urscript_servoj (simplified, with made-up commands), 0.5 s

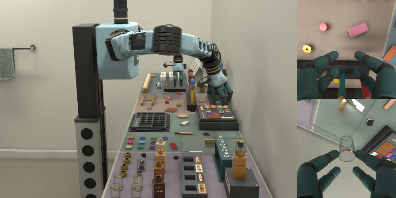R joints 107 52 -115 117 80 -58 -52, 490 -151 1011, 32 17 -93, -49 87 -1, 29, tips 19 -22 131, 19 23 131, -19 20 131, -19 -20 131. L joints 87 103 -106 108 84 -72 -85, 324 511 926, -1 0 -100, 1 100 0, 28, tips 18 22 131, 19 -22 131, -19 -22 131, -19 22 131. Torso joints 761. Base. Camera 254 -1605 1424, -5 96 -27, 100 5 -2
right: servoj([1.8662, 0.9073, -2.0083, 2.0403, 1.4019, -1.0122, -0.9071])
right: rq_move(189)
right: set_thumb([0.019, -0.022, 0.131])
right: set_index([0.019, 0.023, 0.131])
right: set_middle([-0.019, 0.020, 0.131])
right: set_ring([-0.019, -0.020, 0.131])
left: servoj([1.5253, 1.8045, -1.8501, 1.8886, 1.4716, -1.2642, -1.4776])
left: rq_move(190)
left: set_thumb([0.018, 0.022, 0.131])
left: set_index([0.019, -0.022, 0.131])
left: set_middle([-0.019, -0.022, 0.131])
left: set_ring([-0.019, 0.022, 0.131])
set_torso([0.761])
set_base([0.000, 0.000, 0.0000])

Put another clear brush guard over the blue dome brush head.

right: servoj([1.8592, 0.8798, -1.9956, 2.0531, 1.3943, -1.0137, -0.8693])
right: rq_move(198)
right: set_thumb([0.019, -0.020, 0.130])
right: set_index([0.019, 0.021, 0.131])
right: set_middle([-0.019, 0.019, 0.131])
right: set_ring([-0.019, -0.019, 0.131])
left: servoj([1.5252, 1.8041, -1.8504, 1.8870, 1.4727, -1.2635, -1.4791])
